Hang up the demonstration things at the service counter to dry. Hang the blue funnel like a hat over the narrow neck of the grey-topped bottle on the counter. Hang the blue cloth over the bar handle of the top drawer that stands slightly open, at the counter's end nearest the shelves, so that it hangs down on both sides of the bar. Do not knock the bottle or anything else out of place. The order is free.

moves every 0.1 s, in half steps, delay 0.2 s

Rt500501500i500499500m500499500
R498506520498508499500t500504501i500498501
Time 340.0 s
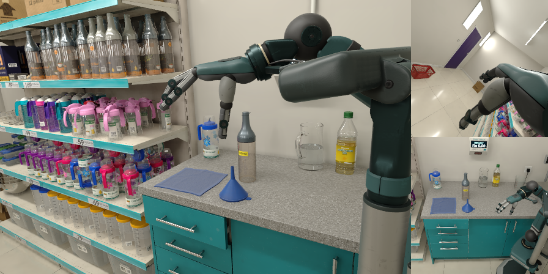C515 R493526379452588504414452516096t515488623i521606624m504606625e607556367

R495518553492518499500t500513503i500492502m500495500
R492528582488528498500t500504501i500495501m500495500
R491534598486534498500t500502500i500496500m500495500
R490536606485536499500t500501499i500497499m500495500
R492536609485536499500t500501500i500499500m500499500
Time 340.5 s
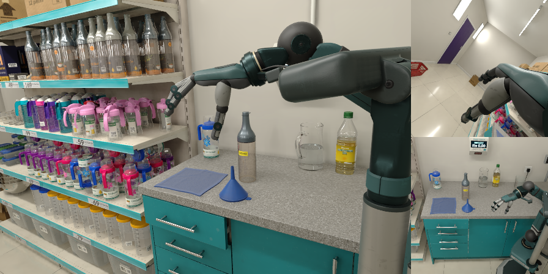C515 R492530390454589505417455531089t515496625i521599626m504601625e607556365

R495536612487534502500t500511501i500493501m500496500
R492536613487534502500t500505500i500495500m500495500
R493536611487532502500i500497500
R494536614487532502500t500502499i500497499m500494500
R499538613486532504500i500496500m500495500
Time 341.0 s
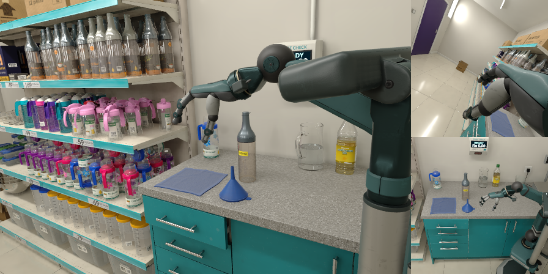C515 R489540417455589507431461561076t515503625i521592626m504595625e601555364

R500538614486532504500t500505500i500495500m500494500
R507540612486530504500t500505500i500495500m500495500
R516542611485530506500t500505500i500496500m500495500
R526544606485532508500t500504500i500496500m500495500
R535546604483532507500t500504500i500495500m500495500
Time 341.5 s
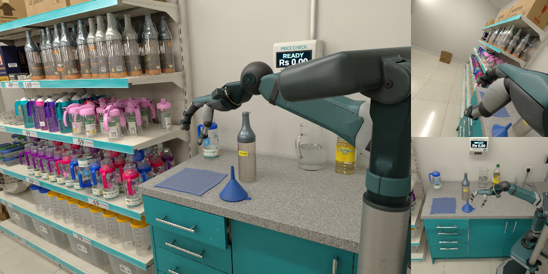C515 R489551448454588507454469583062t515508624i521585625m504586625e590554370

R543548600483532507500t500504500m500495500
R550550597485534508500t500504500i500495500m500495500
R559550591484534510500t500504500i500495500m500495500
R567550585484534510500t500504500i500495500m500495500
R572550583484534510500t500504500
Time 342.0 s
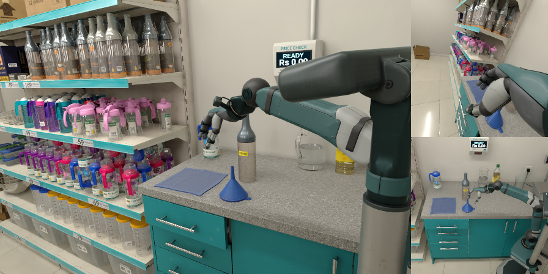C515 R498562470450586508480480596051t515513624i521579626m504579625e586555375

R575548579486534510500i500497500m500499500
R576550577486534510500t501512498i500491498m500496499
R574550577486534510500t500504500i500496500m500498500
R567552577488530511500t500509498i500494499m500495499
R555554575491526508500t499497501i500504501m500500501
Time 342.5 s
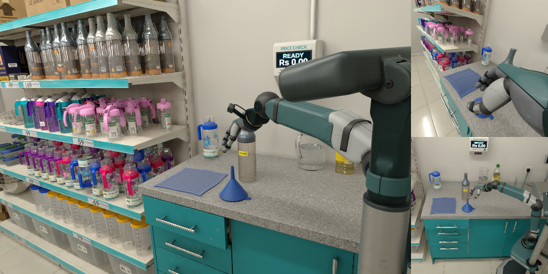C515 R517576492444582512514495599033t516523624i521570625m504573625e585555381

R539554574496518505500
R525554571497512501500
R515550564500508500500m500501500
R509544556
R505530535502504501500
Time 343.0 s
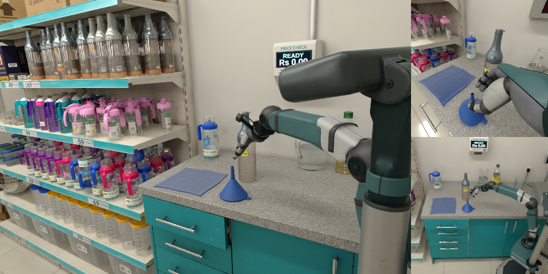C515 R525588509443581516528500596037t515521624i521573625m504573626e583557389

R503512516500502500500
R503502503
hold
R502500501
hold
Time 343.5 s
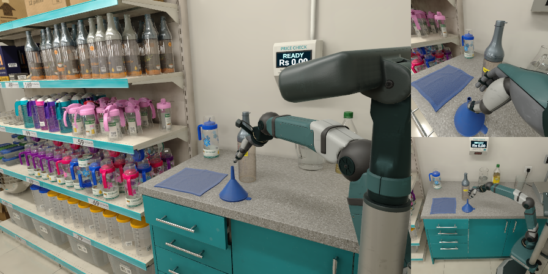C515 R526594516443580518530500595038t515521625i521573626m504574626e581559395

hold
R500498500
hold
hold
R500502500i500499500m500499500
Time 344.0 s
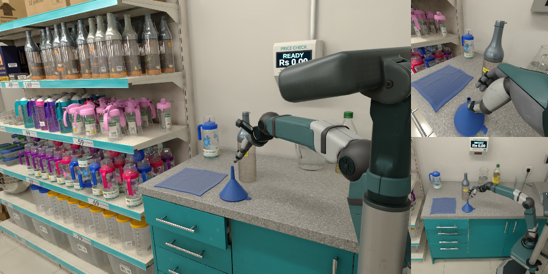C515 R526593516443580518530500595038t515521625i521573626m504574626e581559395

R497516501
R492530504t500502500
R489536507500498500500t500501500i500499500m500499500
R487538508t500502500i500499500
R487538508t500501500i500499500m500498500
R487538506m500499500
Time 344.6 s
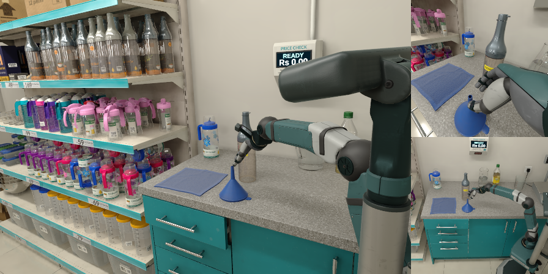C515 R525598516443581517530500596036t515522625i521572625m504573625e581560396

R490536505502498501500t500501500i500499500m500499500
R490534505m500499500
R492522504
R497508501
hold
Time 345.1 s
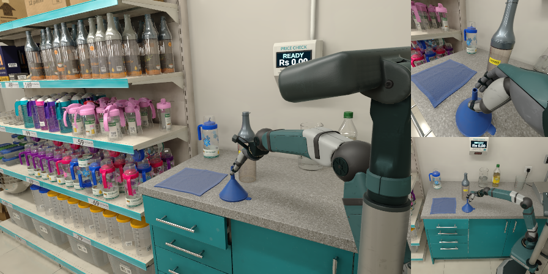C515 R521608518443580517528500596033t515523625i521571625m504571625e579561399

Rt500505500i500495500m500495500
hold
Rt500505500i500495500m500495500
Rt500505500i500495500m500495500
Rt500505500i500495500m500495500
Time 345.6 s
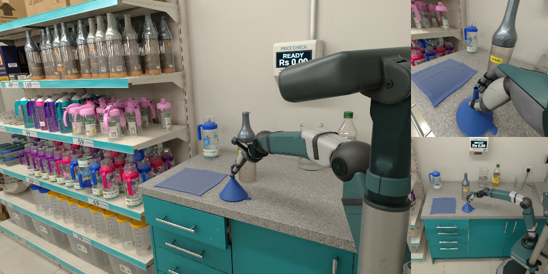C515 R521609518443580517528500596024t515527625i521566625m504566625e579561399

Rt500505500i500494500m500495500
Rt500505500i500494500m500494500
Rt500505500i500494500m500494500
Rt500503499i500498499m500499499
Rt500509497i500496498m500499498
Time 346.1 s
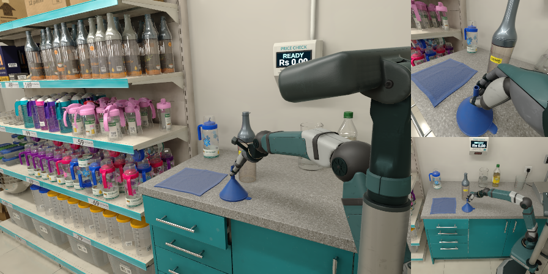C515 R521609518443580517528500596013t515532625i521560626m504560626e579561399

Rt501514495i500493497m500498498
Rt501514495i500491497m500496498
Ri499490497m500495498
hold
R500498500
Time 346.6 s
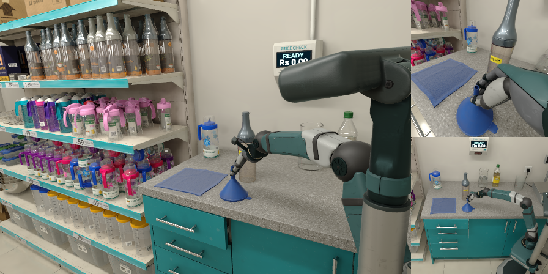C515 R521609518443580517528500596010t515534624i522559626m504559625e579561399

hold
hold
hold
R500498500
hold
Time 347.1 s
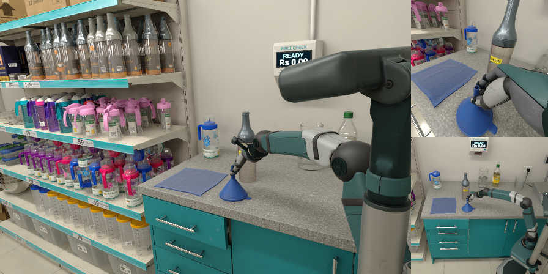C515 R521609518443580517528500596010t515534624i521559626m504559625e579561399

hold
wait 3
R500502500
hold
hold
hold
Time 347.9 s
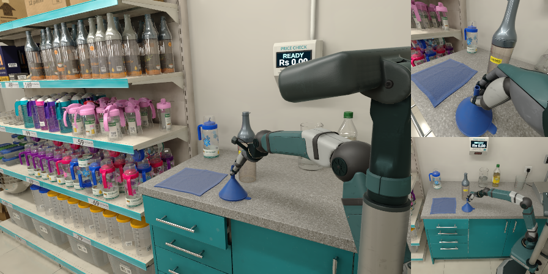C515 R521609518443580517528500596010t515534624i521559626m504559625e579561399

R500498500
R500490500e499492502
R500480500e499480502
R500470500e499468502
R500462500e499460502
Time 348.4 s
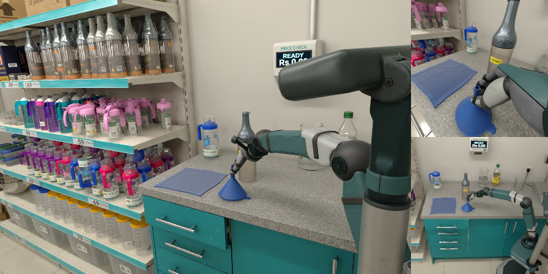C515 R521607519443580517528500596010t515534624i521559626m504559625e579560399

R500452500e500456500
R500444500e500456500
R500450500e500458500
R500458500e500458500
R500460500e500458500
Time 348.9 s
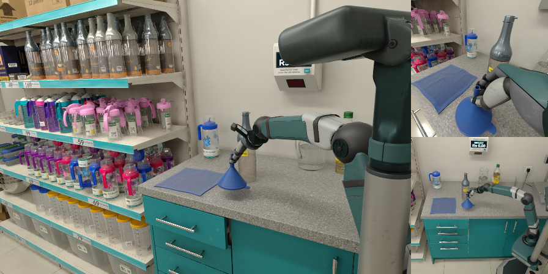C515 R521595519443580517528500596010t515534624i521559626m504559625e579550399

R500456500e500458500
R501454498e500458500
R500458500e500458500
R500462500e499458502
R500458500e500458500
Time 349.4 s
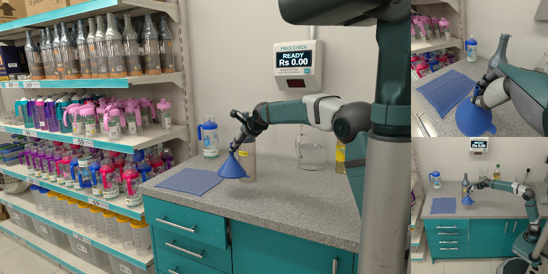C515 R521584518443580517528500596010t515534624i521559626m504559625e579539399

R500458500e500458500
R500456500e500458500
R500456500e500458500
R500458500e500458500
R500460500e500458500
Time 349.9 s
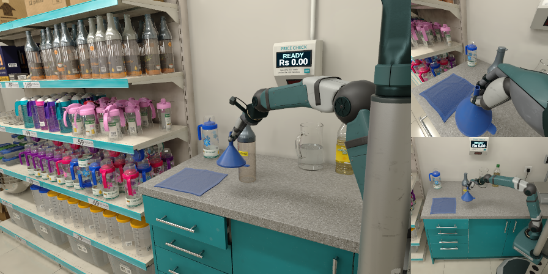C515 R521573519443580517528500596010t515534624i521559626m504559625e579528399

R500462500e500458500
R500458500e500458500
R501456498e500458500
R501456498e500458500
R502458501e500458500
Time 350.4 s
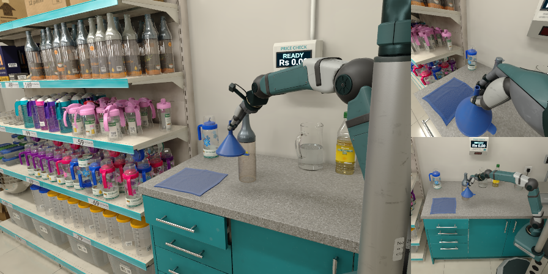C515 R521562519443580517528500596010t515534624i521559626m504559625e579517399

R502460501e499458502
R500466500e499458502
R500476500e499462502
R500486500e499478502
hold
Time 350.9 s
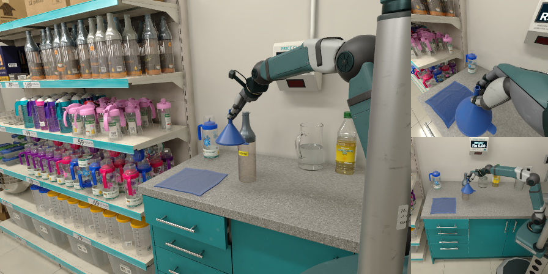C515 R521552519443580517528500596010t515534624i521559626m504559625e579506399

R500498500
hold
hold
R500470500
R501440503
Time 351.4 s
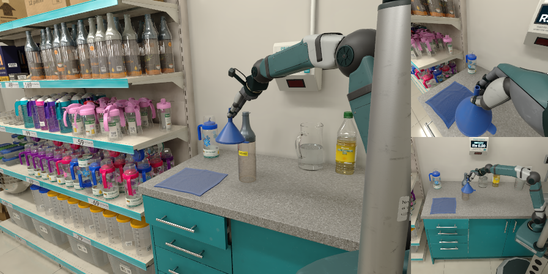C515 R521552519443580517528500596010t515534624i521559626m504559625e579503400

R507416511503500499500
R515408526509498497500
R525412546515498494500
R534428562515502494500
R544454578510506495500
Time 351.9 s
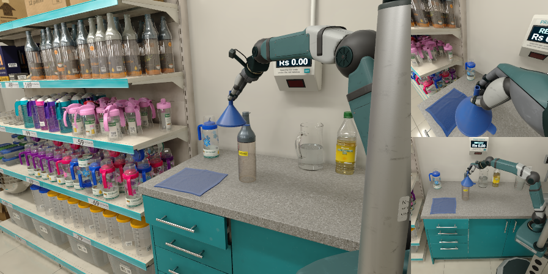C515 R523534522444580520527495596010t515534624i521559626m504559625e579504400

R549482588507510498500t502512497i499490496
R553498595504512499500
R554504593502512501500
R545506580500510500500
R536504564502508501500t502514496i500491497m500497499
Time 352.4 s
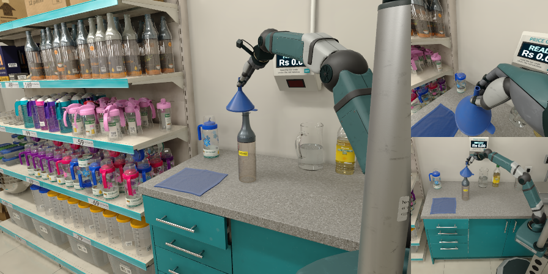C515 R536526546448581529534488593010t515533625i520558625m504558625e577516422

R522500535
R509498511
hold
hold
R501522504494500498500
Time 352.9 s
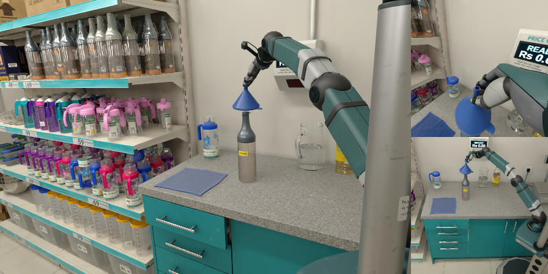C515 R541527555449580531538488592010t515534625i521558625m504559625e577526432

R500544506488500498500
R497560509484500497500
R497562509482500496500
R498554506486500498500
R499544504492500498500
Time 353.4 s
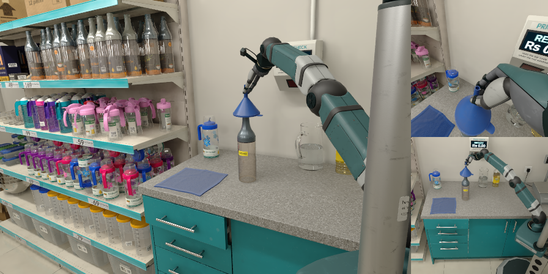C515 R541536556451584524538495593010t515534625i521558625m504559625e577530435

R501530498
R501524498t501510497i499493497m501497499
Rt500503499i500498499m500499500
Rt500499500i500501500m500501500
Rt500497500i500503500m500503500
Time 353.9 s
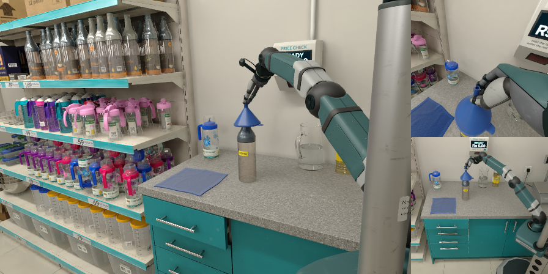C515 R541546557452585520537499593010t515534625i521559625m504559625e576531436

R502502501t500495500i500505500m500505500
Rt500488500i500513500m500512500
Rt500491500i500510500m500510500
R500498500t500495500
Ri500501500
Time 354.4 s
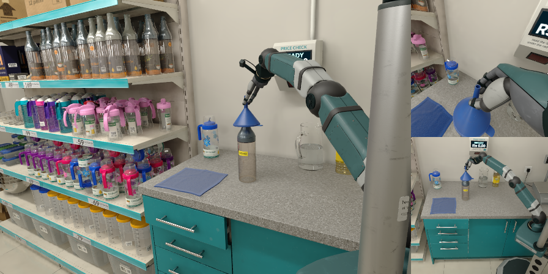C515 R541546557452585520537499593028t515525625i521568626m504567625e576531436

hold
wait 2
R502474488504500501500t500499500i500502500m500502500
R502450473506498500500t500497500i500504500m500504500
R488440454510490495500i500503500m500503500
R467452447511480487500t500497500i500503500m500503500
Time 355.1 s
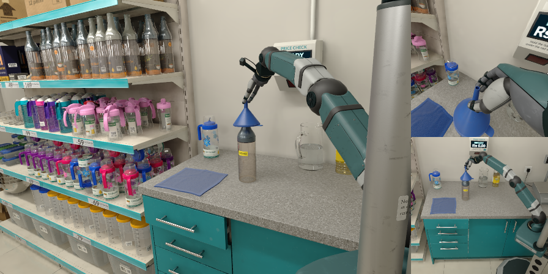C515 R541543555452585522537498593036t515522625i521572625m504572625e577529435

R446474446511470478500i500501500m500501500
R435494449511464474500t500498500i500502500m500502500
R428508449509462472500i500501500m500501500
R428514451509462472500t500498500i500501500m500501500
R430526456511464472500
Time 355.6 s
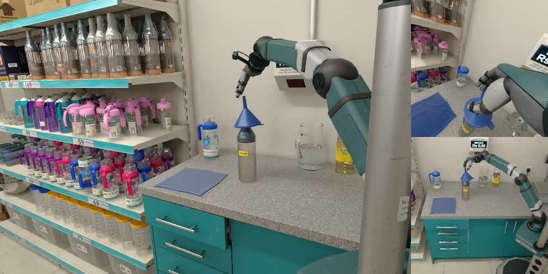C515 R530535542461590520513484598043t515518625i521576625m504576625e576517422

R435536462511464474500i500501500m500501500
R437552469511464472500
R439566474513464473500
R445584482513466473500
R450596486515466473500
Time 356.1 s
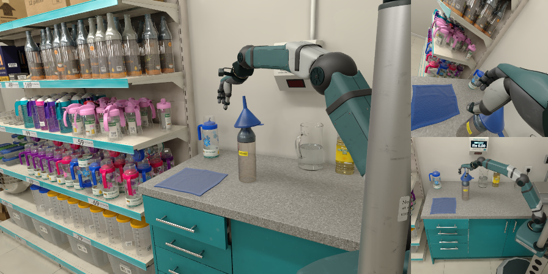C515 R514545532479596520476475594045t515517625i521577625m504577626e571514416

R453602489515468473500
R453600489515468473500
R453600489515468473500
R453602489517468474500
R453602489517468474500
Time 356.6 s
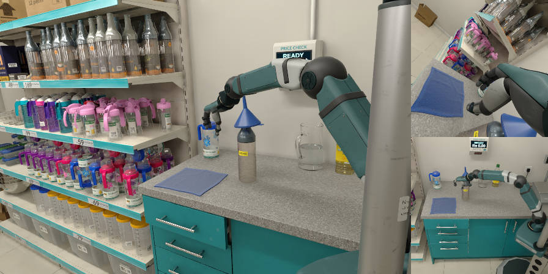C515 R502570529496596529443474578046t515517625i521577625m504578626e566516416

R455600489517468474500
R453602489517468474500
R456602488519468475500
R456604488519468475500
R456602488519468475500
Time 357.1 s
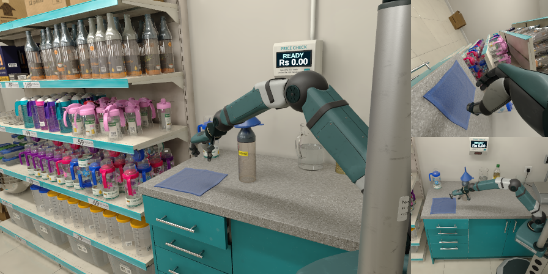C515 R491597527508589544418481554046t515517625i521577625m504578626e558523421

R459594489518472477500
R465578491514476482500
R479546493508486488500
R491516497
hold
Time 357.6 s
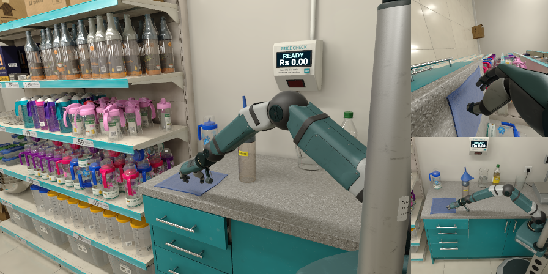C515 R481620525512579560405493529046t515517625i521577625m504578626e549534426

R501498498
R500502500
R503512509
R504524520502502501500
R505532525
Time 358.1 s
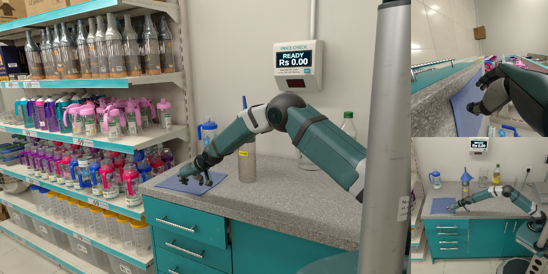C515 R480621525512579560404493528046t515517625i521577625m504578626e549536427

R505532525500504500500
R507532523
R508528521
R504516514500502500500
hold
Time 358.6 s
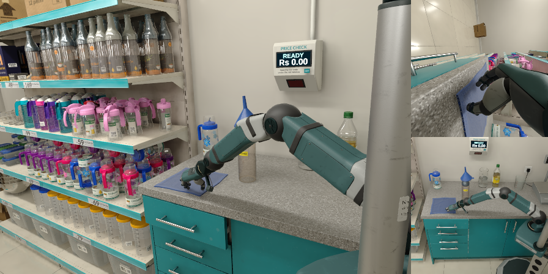C515 R482629532514579560405493530046t515517625i521577625m504578626e547543431

hold
R500502500t501506500i500495500m500495500
hold
Ri500495500m500494500
Rt500505500i500494500m500494500
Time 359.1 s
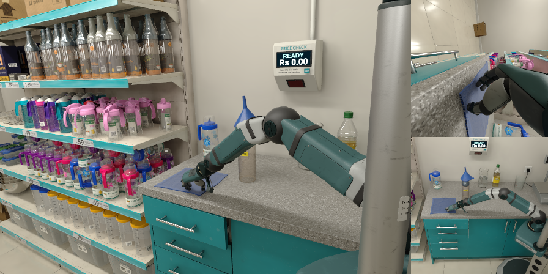C515 R482631533514579560405493531041t515519625i521575626m504575626e547545432

Rt500505500m500494500
Rt500505500i500494500m500494500
Rt501506500i500494500m500494500
Rt501506500i500494500m500494500
Rt501506500i500494500m500494500
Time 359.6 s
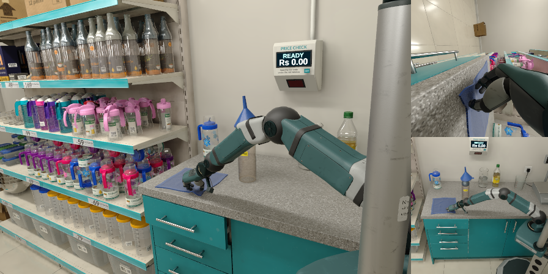C515 R482631533514579560405493531024t514527625i521567626m504565626e547545432

Rt500506500i501493500m500494500
Rt500506500i501493500m500494500
Rt500506499i500493499m500494499
R502502501500500500500t500506499i500492499m500494499
Rt500506500i500493500m500494500
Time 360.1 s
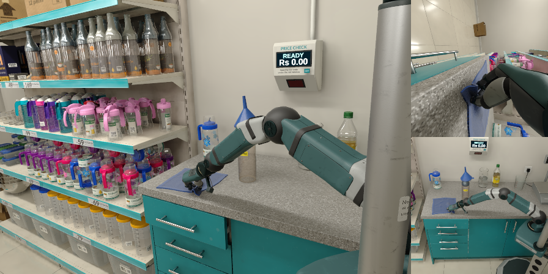C515 R482630533514579560405493531008t515534625i521559626m504557626e547545432

Ri500494500m500495500
Rt500506499i500492498m500494499
Rt501511497i499491497m500496498
Rt503527489i498481492m501492495
R500504500t505540479i497472486m502487492
Rt506544475i497469483m502486491
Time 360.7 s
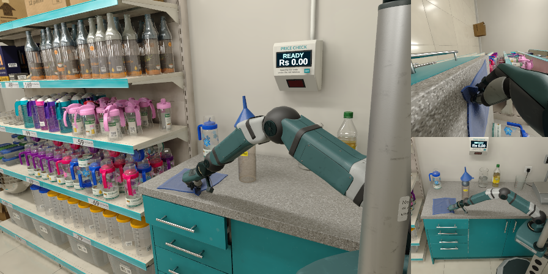C515 R482630533514579560405493531000t515537625i521553626m504550626e547545432

Rm502486492
hold
hold
R502472501
R502438501
R500406500
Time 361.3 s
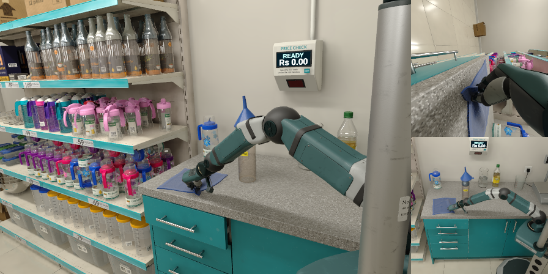C515 R482630533514579560405493531000t515538625i521553626m504549625e548544432

R498394499499502502500
R491388497497506509500
R484388492496510518500
R477398488494514525500
R471410486490516530500
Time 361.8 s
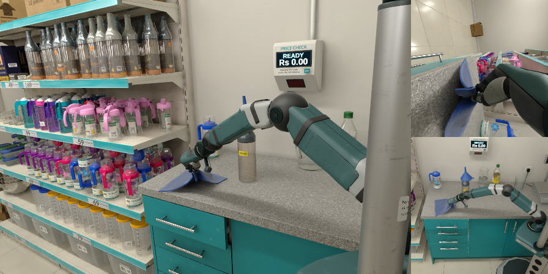C515 R481608532512580559406491533000t515538625i521553626m504549625e550535427

R469426486489516532500
R467434485491516533500
R468438483491516535500
R470440484489516534500
R469440486489514534500
